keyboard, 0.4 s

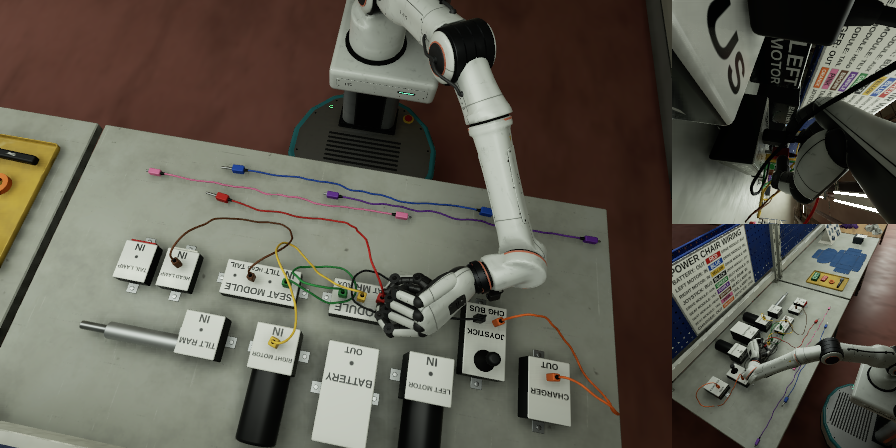R 99 865 184, -85 44 31, -43 -21 -88, 3, tips 24 49 154, 31 81 157, 9 64 89, -15 61 80, -31 59 72. Base. Camera 1790, 1 93 37, 100 -1 0

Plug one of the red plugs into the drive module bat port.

> f9 w1 k2 j1 x3
